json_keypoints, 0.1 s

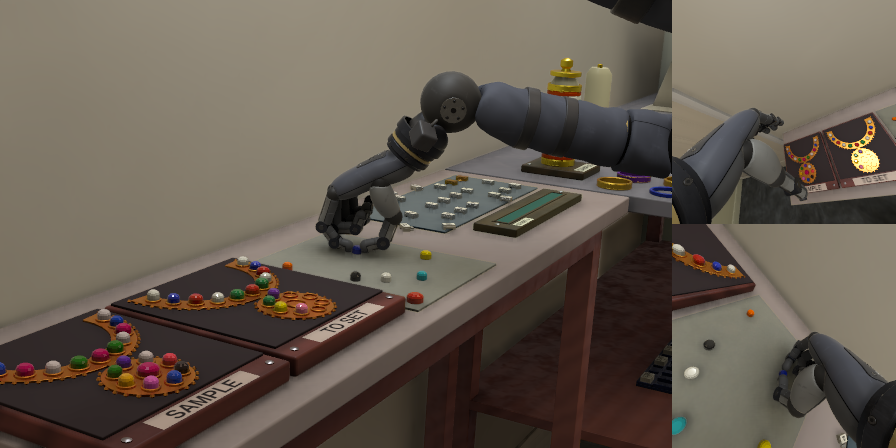R 616 -367 -1, 0 0 -100, 99 11 0, 1, tips 18 34 106, 18 57 108, 6 44 72, -10 40 64, -21 39 57. L 611 11 365, 0 0 -100, -100 0 0, 96, tips 15 12 123, 21 -106 124, 4 -106 125, -13 -107 122, -28 -104 102. Camera 264 829 360, 29 -92 -25, -95 -31 4
{"right": {"points": [615.7, -367.2, 119.0, 605.3, -368.3, -1.0, 626.6, -366.0, -1.0], "thumb": [17.8, 33.9, 106.1], "index": [18.5, 56.7, 107.8], "middle": [6.0, 43.9, 71.9], "ring": [-9.6, 40.1, 64.0], "little": [-21.2, 39.2, 57.0]}, "left": {"points": [610.9, 10.5, 485.4, 552.8, 10.5, 365.4, 668.8, 10.6, 365.4], "thumb": [15.1, 12.0, 123.1], "index": [21.1, -105.7, 124.2], "middle": [4.0, -106.2, 125.3], "ring": [-12.5, -106.9, 121.5], "little": [-28.1, -104.4, 102.2]}}

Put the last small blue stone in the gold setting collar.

{"right": {"points": [615.7, -365.1, 128.8, 606.0, -366.2, 8.8, 625.9, -364.0, 8.8], "thumb": [17.8, 36.9, 105.1], "index": [19.5, 52.8, 105.7], "middle": [6.0, 43.9, 68.9], "ring": [-9.6, 40.1, 61.0], "little": [-20.2, 40.2, 55.0]}, "left": {"points": [610.9, 10.9, 485.4, 552.8, 10.9, 365.4, 668.8, 11.0, 365.4]}}
